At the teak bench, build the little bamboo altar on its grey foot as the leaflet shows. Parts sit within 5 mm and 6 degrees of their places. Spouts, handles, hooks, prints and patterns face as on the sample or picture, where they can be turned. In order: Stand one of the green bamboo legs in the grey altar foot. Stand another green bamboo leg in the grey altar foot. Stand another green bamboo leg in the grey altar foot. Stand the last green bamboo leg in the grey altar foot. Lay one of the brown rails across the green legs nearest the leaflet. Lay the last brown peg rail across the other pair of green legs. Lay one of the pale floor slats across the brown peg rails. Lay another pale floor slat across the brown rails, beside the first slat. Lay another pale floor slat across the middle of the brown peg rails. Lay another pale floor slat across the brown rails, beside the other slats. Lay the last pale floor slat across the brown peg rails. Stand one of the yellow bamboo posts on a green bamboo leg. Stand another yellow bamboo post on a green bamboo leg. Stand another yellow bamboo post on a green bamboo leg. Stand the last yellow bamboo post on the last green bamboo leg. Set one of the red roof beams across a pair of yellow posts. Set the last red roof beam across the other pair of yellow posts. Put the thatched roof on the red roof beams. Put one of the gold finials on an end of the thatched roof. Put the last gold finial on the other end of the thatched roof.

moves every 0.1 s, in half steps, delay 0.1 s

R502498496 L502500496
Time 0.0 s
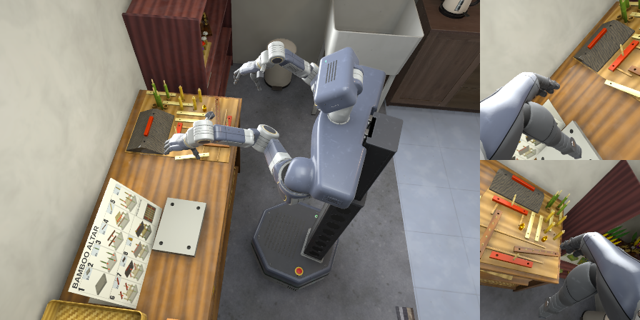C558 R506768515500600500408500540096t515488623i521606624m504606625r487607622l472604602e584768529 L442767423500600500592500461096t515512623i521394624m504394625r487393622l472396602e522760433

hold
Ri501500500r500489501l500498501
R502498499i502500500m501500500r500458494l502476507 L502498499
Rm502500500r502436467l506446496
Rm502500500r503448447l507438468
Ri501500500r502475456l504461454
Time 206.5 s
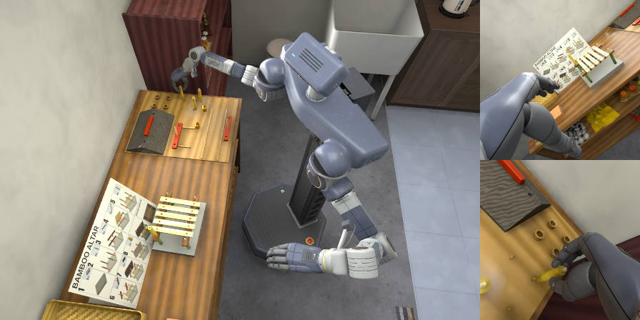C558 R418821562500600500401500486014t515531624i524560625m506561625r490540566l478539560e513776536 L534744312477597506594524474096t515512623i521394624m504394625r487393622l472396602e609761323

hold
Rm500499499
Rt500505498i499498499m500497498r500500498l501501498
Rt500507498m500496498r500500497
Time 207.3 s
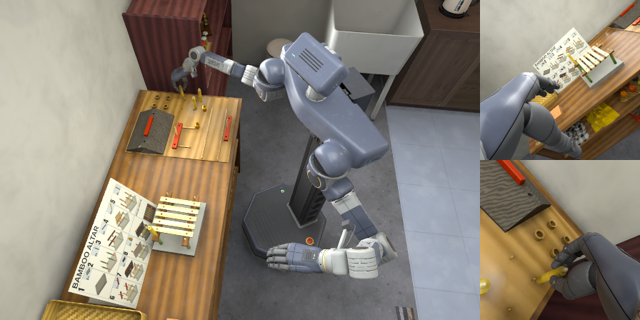C558 R418820562500600500401500487009t515534624i523558625m506559625r490540563l479540557e513775537 L534744312477597506594524474096t515512623i521394624m504394625r487393622l472396602e609761323

R508434461t500507498r500500497l500500498
R513436433t500506498i500498499m500496498r500500497l500501498
R517448410l500501498e521506500
R518458399t500505498m500497498r500501498l500501498e519510497
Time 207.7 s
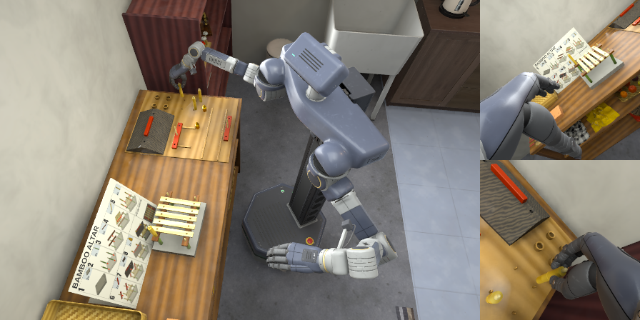C558 R419808553499600501401500486009t515534624i523557625m506558625r490540559l479540554e516775538 L534744312477597506594524474096t515512623i521394624m504394625r487393622l472396602e609761323

R518464396e510512494
R518468394t500507498m499496498r499502499e503512492
R518470394t500509498i499497499m499495498
R518474394r500501499l500501499
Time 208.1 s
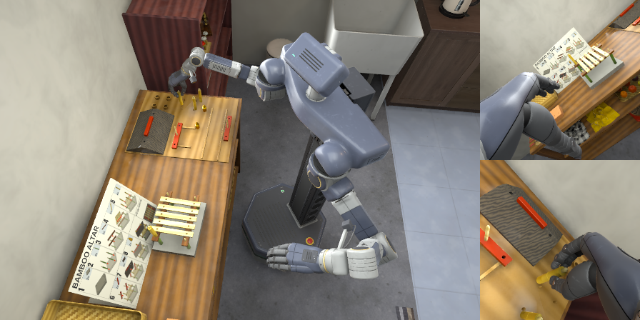C558 R421800530499600501401500487009t515534624i524557625m506558625r490541558l478541552e519777537 L534744312477597506594524474096t515512623i521394624m504394625r487393622l472396602e609761323

R517476395r500501499
R518478394e475502493
R518478394e468498494
R520478395t500507498r500501499e458496489
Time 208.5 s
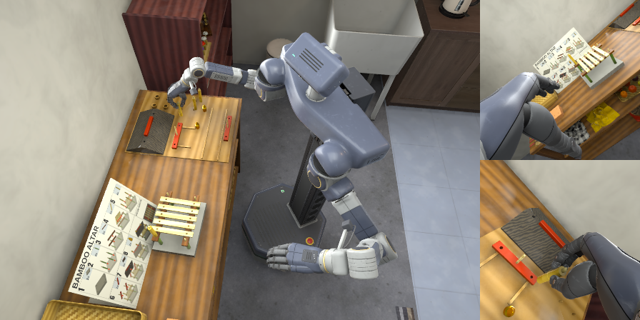C558 R424795507499600501401500487009t515534624i523557625m506558625r490542557l478542551e515779534 L534744312477597506594524474096t515512623i521394624m504394625r487393622l472396602e609761323

R518480394e449496484
R518480394e440494480
R518482394e434490476
R518482394e428488467
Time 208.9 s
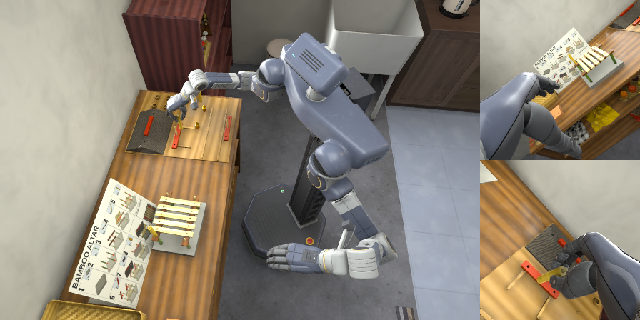C558 R427791483500600501401500487009t515534624i523557625m506558625r490543556l478542551e504778532 L534744312477597506594524474096t515512623i521394624m504394625r487393622l472396602e609761323

R518484394m500496499e423486458
R518484394e420482451
R520484392e420480439
R518484394e422478430
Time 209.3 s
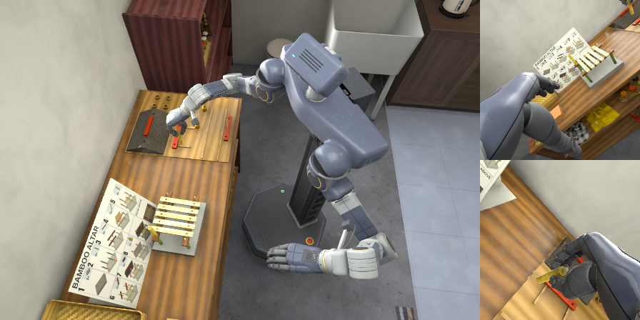C558 R430787459500600501401500486009t515534624i523557625m506558625r490543556l478542551e488775524 L534744312477597506594524474096t515512623i521394624m504394625r487393622l472396602e609761323

R518486394t499506498i500498499e427476423
R518486394e433476415
R518486394t499504499r500499501l501499501e442476407
R520488395t500505499e451474402
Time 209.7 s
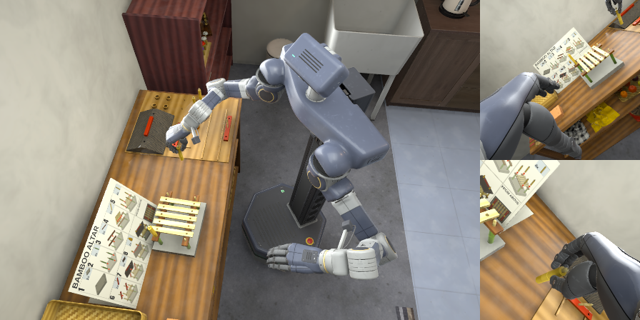C558 R433784436500600501401500487009t515534624i524557625m506559626r490543556l478542551e471770507 L534744312477597506594524474096t515512623i521394624m504394625r487393622l472396602e609761324

R521488394t500506498e460472400
R518488394t500507498e470472396
R518490394l500500499e480472395
R518490394t500507498m500495498r499501499e488472396
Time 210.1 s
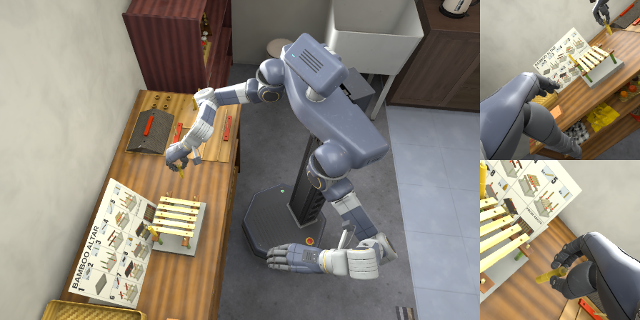C558 R436782412500600501401500487009t515534624i524557625m506558625r490542557l479541552e461764486 L534744312477597506594524474096t515512623i521394624m504394625r487393622l472396602e609761324

R518490394e495470400
R520492395e504470401
R520492395l500501500e512470402
R518494394e521468402
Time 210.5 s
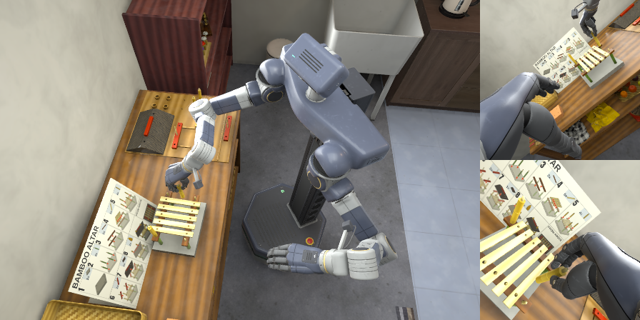C558 R439780387500600501401500487009t515534624i524557625m506558625r489543556l478541551e459758464 L534744312477597506594524474096t515512623i521394624m504394625r487393622l472396602e609761324

R517494395
R517498395
R518502399
R516506415
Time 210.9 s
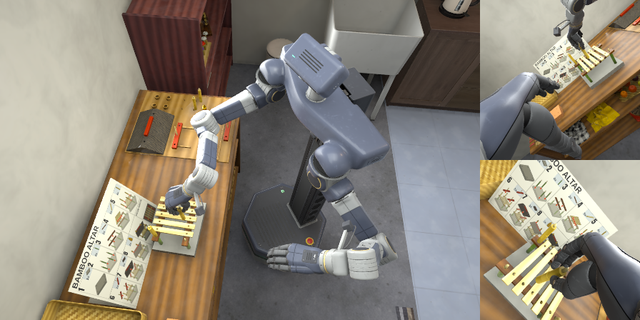C558 R441779363500600501401500487009t515534624i524557625m506558625r489543556l478542551e465751443 L534744312477597506594524474096t515512623i521394624m504394625r487393622l472396602e609761324

R510510435
R505512463
R502510487
R500506500
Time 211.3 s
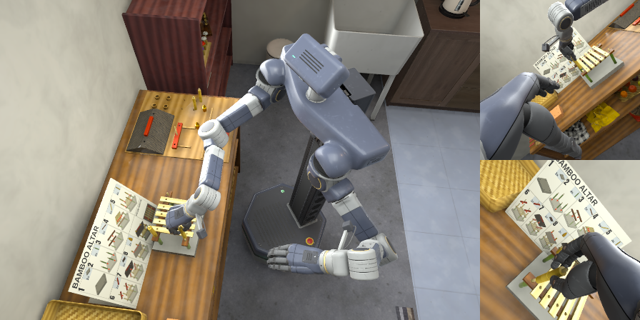C558 R443782348500600501401500487009t515534624i524557625m506558625r489543556l478542551e473747429 L534744312477597507594524474096t515512623i521394624m504394625r487393622l472396602e609761324

hold
hold
hold
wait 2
R501498507
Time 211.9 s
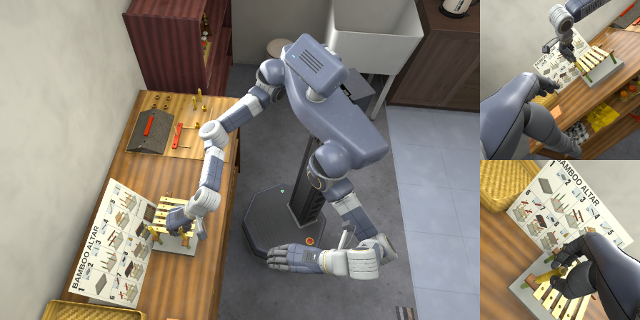C558 R443783348500600500401500486009t515534624i524557625m506558625r489543556l478542551e473747429 L534744312477597507594524474096t515512623i521394624m504394625r487393622l472396602e609761324

hold
hold
hold
R501500502501500502500
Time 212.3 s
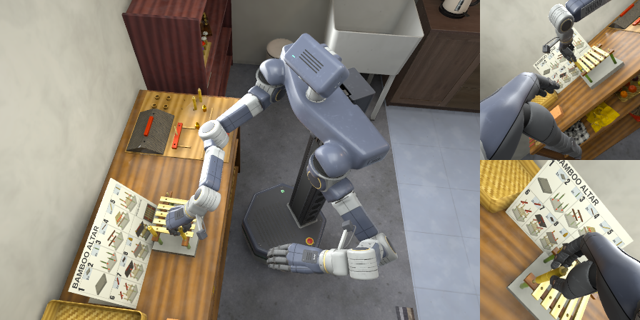C558 R443783348500600500401500486009t515534624i524557625m506558625r489543556l478542551e473748430 L534744312477597507594524474096t515512623i521394624m504394625r487393622l472396602e609761324

R501504502
R503508503501500504500t501507498m500494497
R504512505501500504500
R503512503503500503500
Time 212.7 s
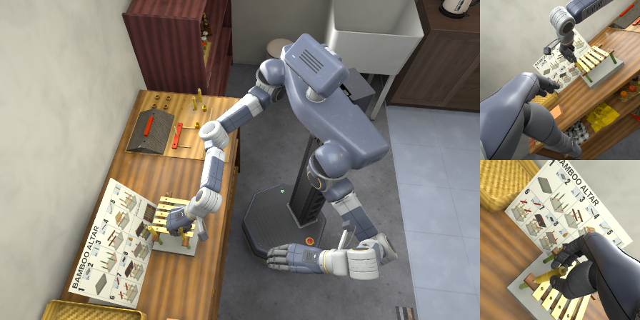C558 R443784348497600501401498486009t515534624i524557625m506558625r489543556l478542551e473748429 L534744312477597507594524474096t515512623i521394624m504394625r487393622l472396602e609761324

R503514503e503498497
R503514503t499508498
R501510504
R500508503
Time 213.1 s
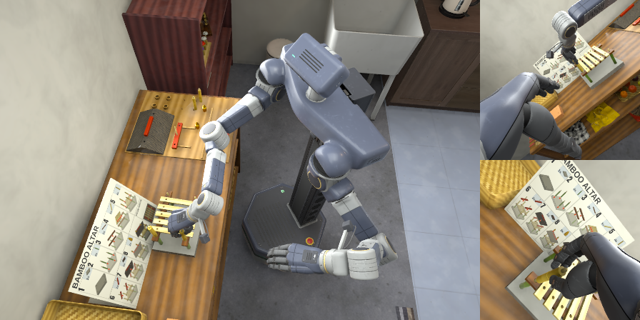C558 R444787348497600503401497486008t516534624i524557625m506558625r489543556l478542551e474749429 L534744312477597507594524474096t515512623i521394624m504394625r487393622l472396602e609761324

hold
R503504503
hold
hold
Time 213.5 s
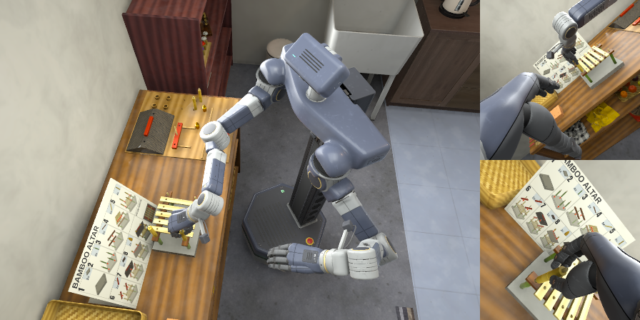C558 R444788348496600502401497486008t516534624i524557625m506557625r489543556l478542551e474749429 L534744312477597506594524474096t515512623i521394624m504394625r487393622l472396602e609761324

R500504503
Rt500506498i500499500m500497499
R501502504t500502500m500499500
R503500503t500499500i500501500m500501500
Rt500498500i500502500m500502500
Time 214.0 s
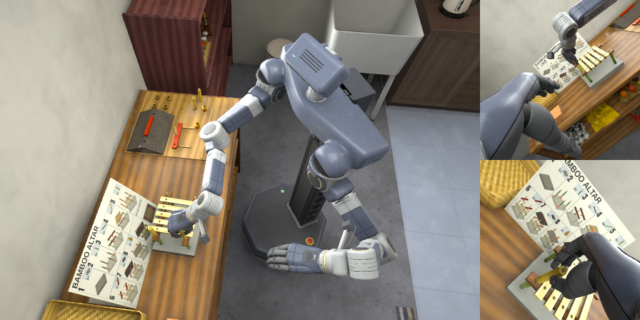C558 R443788348496600503401497486009t516534624i524558625m506558625r489543556l478542551e474749429 L534744312477597507594524474096t515512623i521394624m504394625r487393622l472396602e609761324

R503496503t500498500m500502500
R503488503i500502500
R503480503499500498500t500499500
R504472505497500497500i500502500m500502500r500499502l500499501
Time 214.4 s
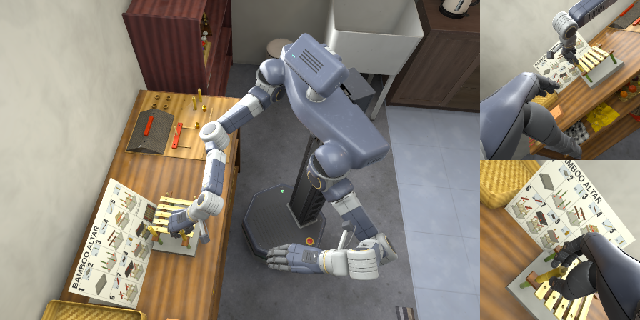C558 R444787348497600503401497486013t515532624i524560625m506560625r489543556l478542551e474749429 L534744312477597507594524474096t515512623i521394624m504394625r487393622l472396602e609761324

R505466506496500495500t500505500i500497500m500496500r501497510l501497509
R502470506
R503478503499500498500i500496500
R503488503t500505500i500496500m500495500l500500502
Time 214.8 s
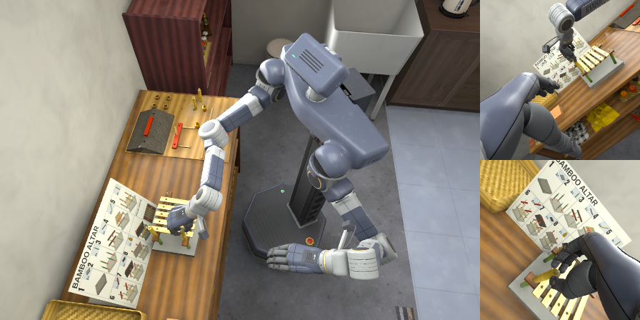C558 R444781348499600501401499486009t515534624i524559625m506558625r490540564l479539558e473747429 L534744312477597506594524474096t515512623i521394624m504394625r487393622l472396602e609761324

R503498503t500504500i500496500m500496500
Rt500504500i500496500m500495500
R501502504t500505500i499495500
R501502504t500502499i499499500m500499500
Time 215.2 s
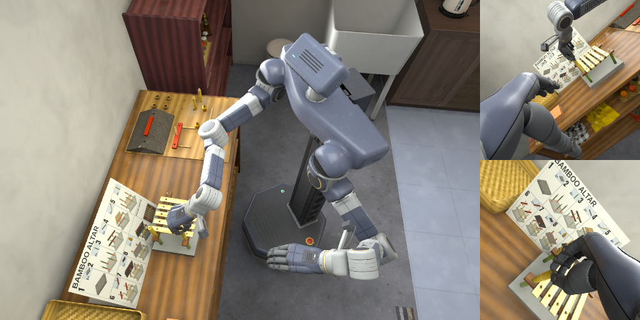C558 R445780348499600500401500487000t515539624i524554625m506553625r490540566l478539560e473746429 L534744312477597507594524474096t515512623i521394624m504394625r487393622l472396602e609761324

Rt500504498i499499499m500499499r500501498l500500498
R501504502r500500497l501500497
R501504502t500506499i499496499m500497499
R501504504r500500497l501500497
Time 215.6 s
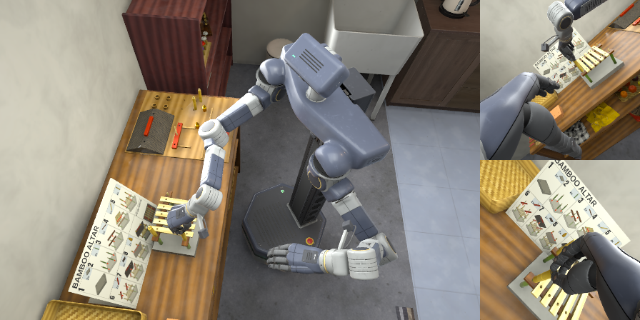C558 R444780348499600500401499487000t515541624i524554625m506551625r490541564l479539558e473746429 L534744312477597507594524474096t515512623i521394624m504394625r487393622l472396602e609761324

R500508506t500506499r500500497
R500514506
R500522506r499501498l500501498
R500528506
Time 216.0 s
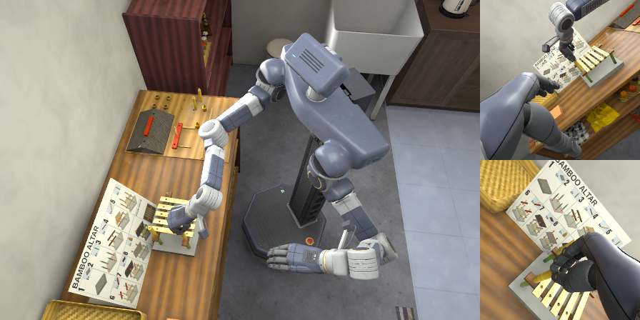C558 R444782348499600500401499487000t515542624i524553626m506549624r491540561l479539555e473747430 L534744312477597506594524474096t515512623i521394624m504394625r487393622l472396602e609761324

R498532507
R500526506
R500518506
R501520504
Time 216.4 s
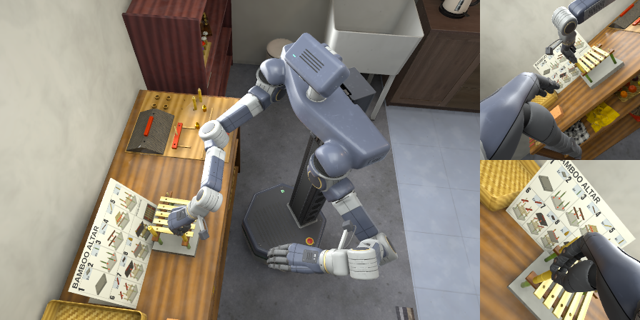C558 R444785349499600500401499486000t515542624i523552625m506549624r490541560l479540554e473750430 L534744312477597506594524474096t515512623i521394624m504394625r487393622l472396602e609761324

hold
hold
R504506505
R507494505
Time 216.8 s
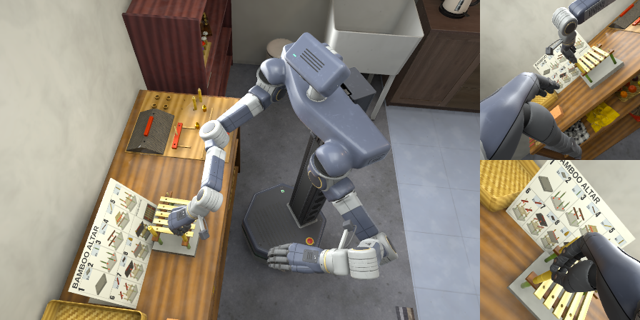C558 R444785349498600499401498486000t515541624i523552625m506549624r490541560l479540554e473750430 L534744312477597506594524474096t515512623i521394624m504394625r487393622l472396602e609761324

R505486503
R504474505e496480498
R505444512499498498500
R501424526500494500500t500502499r500501499
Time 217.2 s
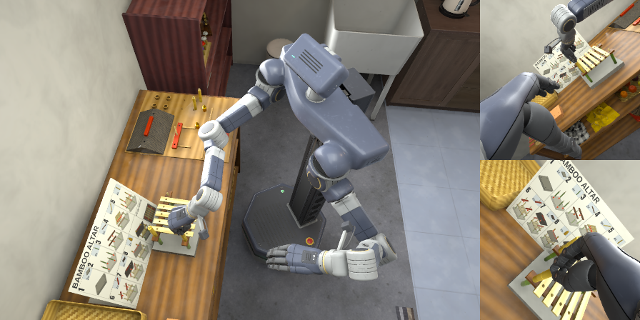C558 R445783349500600500401500487000t515544624i523551625m506549624r490541560l479540554e472748430 L534744312477597507594524474096t515512623i521394624m504394625r487393622l472396602e609761324

R496426554500490500500t500498500i501502500m500503500r500500501l500500501
R492440582500488500500t500491500i501507500m500510500r500499504l500500502
R490462601502488499500t500486501i500510501m500514501r500499505l501498503e451510580
R491478611502486499500i500511500m500512501r500500504l501498503e454518591
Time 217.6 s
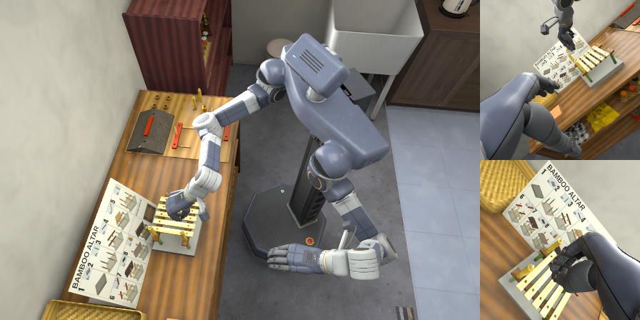C558 R444768359499600500402499480000t515542624i524553625m506553624r490541561l478540555e466745439 L534744312477597507594524474096t515512623i521394624m504394625r487393622l472396602e609761324

R494490614502486499500i500508500r500500502l501499503e462528597
R494498614502486499500r500500502e471530600
R493504613500484500500
R493508613499482498500
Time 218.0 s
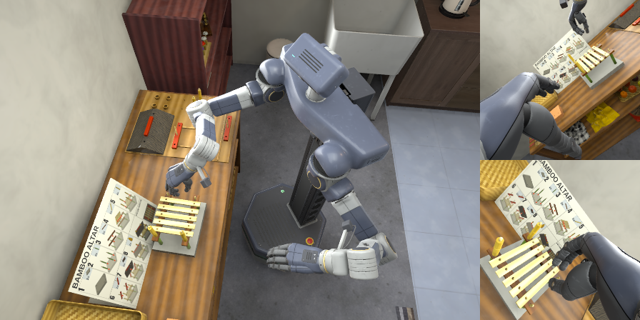C558 R443765383499600500405500470020t515529625i524564625m506564625r490540565l479539559e458750460 L534744312477597507594524474096t515512623i521394624m504394625r487393622l472396602e609761324

R493510613500482497500l500500501
R493512613502484499500e511538607
R494514612502484499500e521536609
R493518610502482499500e534538609
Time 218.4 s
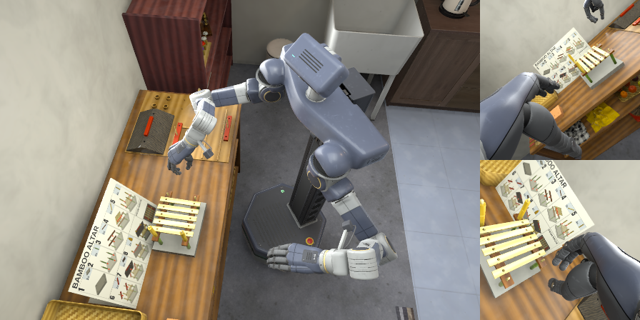C558 R442767407500600500409500458021t515529625i524565625m506565625r490540566l479539560e459759484 L534744312477597507594524474096t515512623i521394624m504394625r487393622l472396602e609761324

R493518610500482500500e547542605
R493520610500482500500e559544600
R493520610500482500500
R491522609500482500500
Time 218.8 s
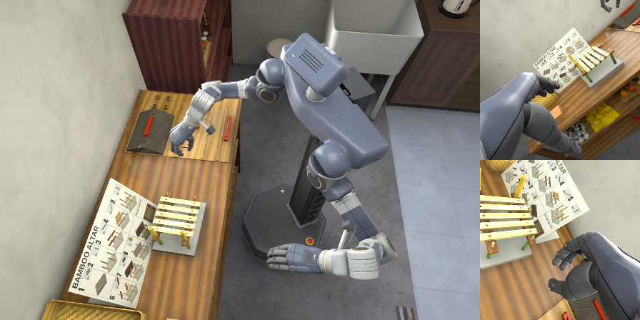C558 R441771431500600500416500446021t515529625i524565625m506565625r490540566l479539560e470768507 L534744312477597507594524474096t515512623i521394624m504394625r487393622l472396602e609761324

R491524609502482499500
R493524610502482499500
R491524609500482500500e583530549
R491526609501480502500
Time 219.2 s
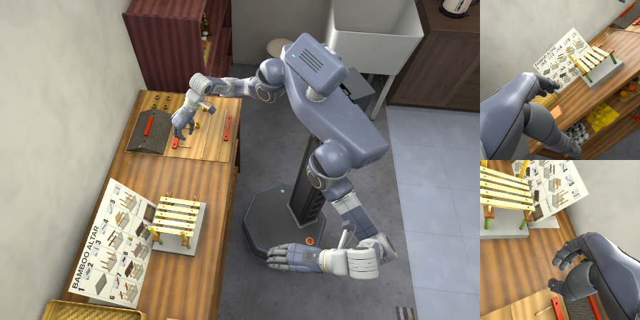C558 R440776454500600500424500435021t515529625i524565625m506565625r490540566l479539560e488778521 L534744312477597507594524474096t515512623i521394624m504394625r487393622l472396602e609761324

R493528607503480500500
R493530607500482500500
R493530607500482500500
R493530607502482499500e541500520
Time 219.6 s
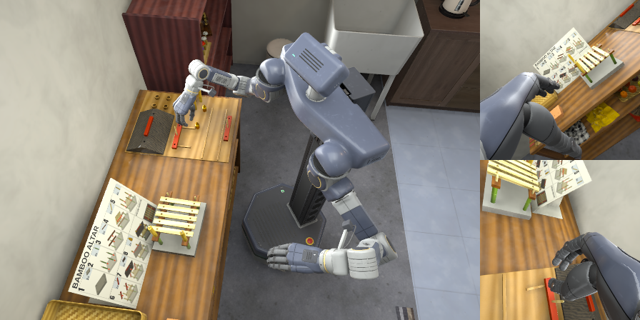C558 R439783477500600500434500425021t515529625i524565625m506565625r490540566l479539560e504783527 L534744312477597507594524474096t515512623i521394624m504394625r487393622l472396602e609761324

R493530607503484500500e533494522
R493532607501484502500e527492519
R493532604500484500500
R493534604500484500500
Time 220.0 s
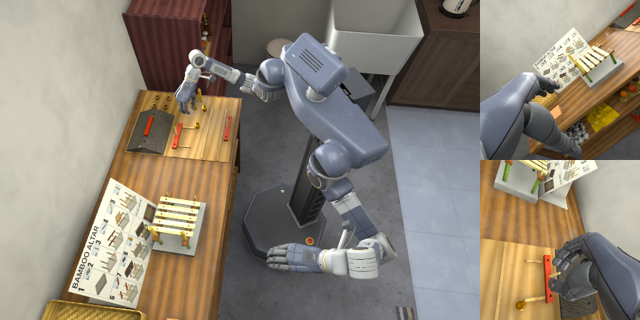C558 R438790501500600500443500418021t515529625i524565625m506565625r490540566l479539560e512783530 L534744312477597506594524474096t515512623i521394624m504394625r487393622l472396602e609761323

R493536604501484502500
R493536604501484502500
R495540603501486502500
R493542599503486500500e490466522
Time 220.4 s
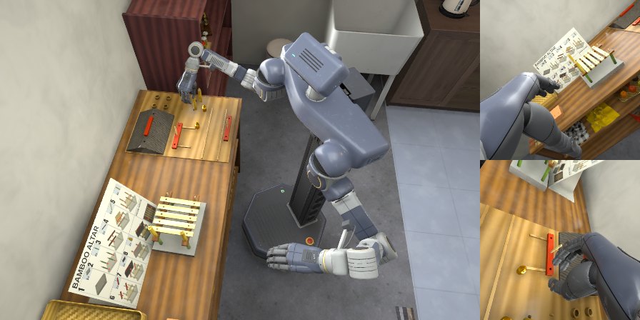C558 R437797523500600499454499411021t515529625i524565625m506565625r490540566l479539560e513779534 L534744312477597506594524474096t515512623i521394624m504394625r487393622l472396602e609761323

R495540582503490500500e487470519
R497536561501492502500e486480512
R499528535
R499516514
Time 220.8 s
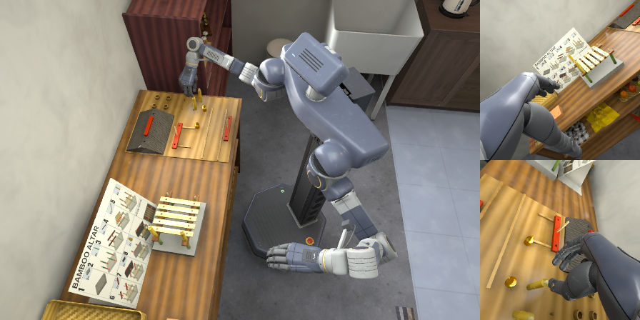C558 R437806541500600500461499408021t515529625i524565625m506565625r490540566l479539560e511773538 L534744312477597506594524474096t515512623i521394624m504394625r487393622l472396602e609761323

R501506502502500499500
hold
hold
hold
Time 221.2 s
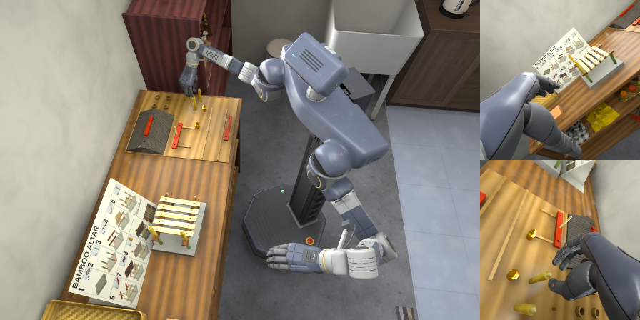C558 R436809543500600500462500408021t515529625i524565625m506565625r490540566l479539560e510773538 L534744312477597506594524474096t515512623i521394624m504394625r487393622l472396602e609761323

hold
hold
R503500497
hold
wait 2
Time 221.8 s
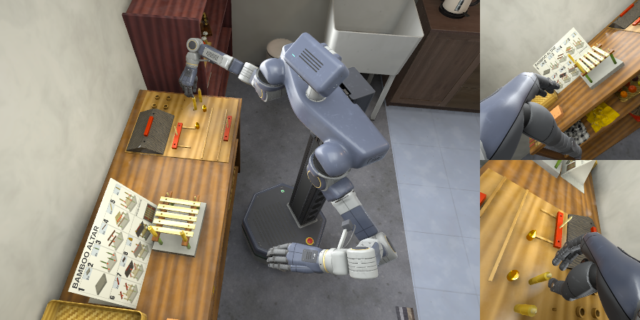C558 R437809543500600500461500408021t515529625i524565625m506565625r490540566l479539560e510773537 L534744312477597506594524474096t515512623i521394624m504394625r487393622l472396602e609761323

R501504502
R501510502
R503520500500498500500
R503528500
R503532500
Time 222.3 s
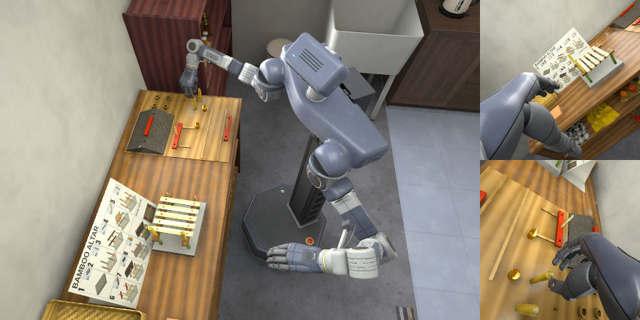C558 R437811543500600500462500407021t515529625i524565625m506565625r490540566l479539560e510774537 L534744312477597506594524474096t515512623i521394624m504394625r487393622l472396602e609761323

R501534502
R501530502
R503522500
R503514500
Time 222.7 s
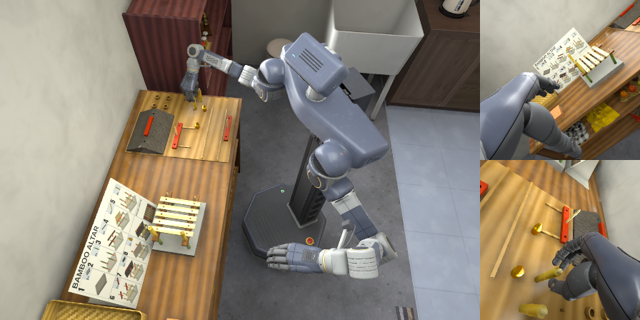C558 R437819543500600500462500407021t515529625i524565625m506565625r490540566l479539560e510776535 L534744312477597506594524474096t515512623i521394624m504394625r487393622l472396602e609761323

R503508500t500506500i500496500m500496500
Ri500495500m500495500
R501502502m500495500
Rt500503499i500499500m500499500
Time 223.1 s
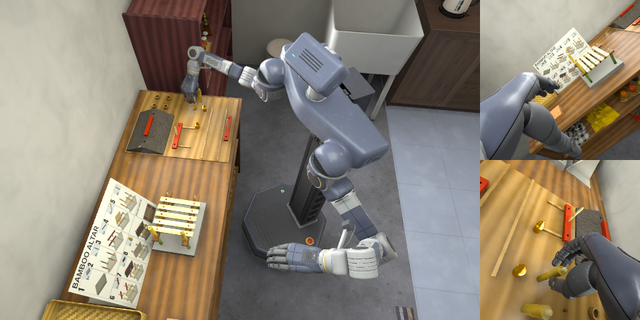C558 R437821543500600500462500407014t516533625i524562625m506562625r490540566l479539560e510777535 L534744312477597506594524474096t515512623i521394624m504394625r487393622l472396602e609761323

Rt500507498i499498499m500497499r500500499l500501499
R502498499t500510497i499496499m500496498r500500497l501500497
hold
Ri499495499m500495498r500500497l501501497
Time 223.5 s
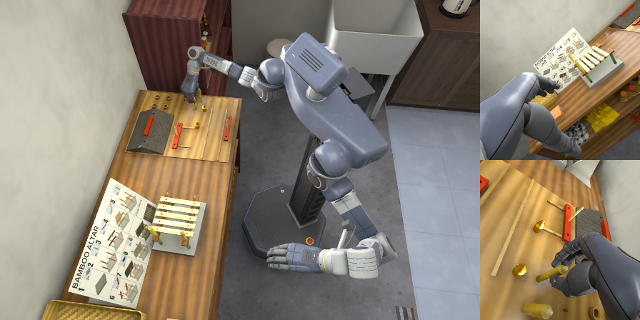C558 R437821543500600500462500407009t515536624i524560625m506560625r490540565l479539559e510777535 L534744312477597506594524474096t515512623i521394624m504394625r487393622l472396602e609761323

Rr500500497l501500497
R501498502
R501490502t501507498i500497499m499496499r500500497l500500498
R502478499t501506498m499497499r500500497l500501498
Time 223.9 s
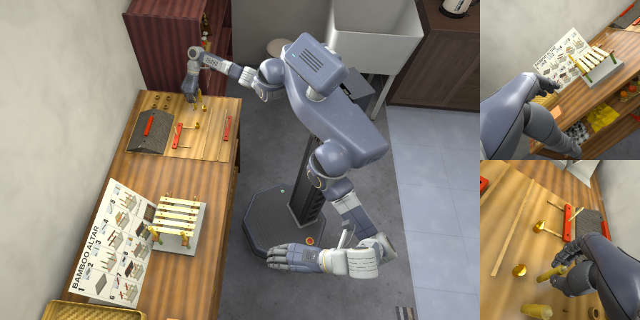C558 R437821543500600500462500407009t515536624i523560625m507560625r490540561l479539555e510777535 L534744312477597506594524474096t515512623i521394624m504394625r487393622l472396602e609761323

R502454487498502501500
R500432473498504501500t500505499r500501499l500501499e509492508
R499428448500506500500i499498499e511500504
R498438422500508500500r500502500e508512493
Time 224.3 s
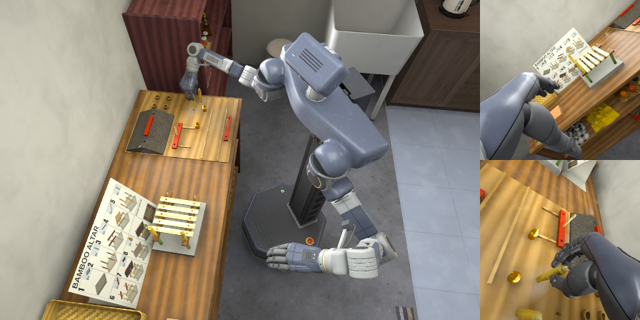C558 R436812540499600500461499408009t516536624i524560625m506559625r490540559l479540553e511776536 L534744312477597506594524474096t515512623i521394624m504394625r487393622l472396602e609761323

R496450408500510500500e504520486
R495456403498510501500t500504499m500498499l500500501e498518483
R495462400497510500500
R495464400497510500500r499500501
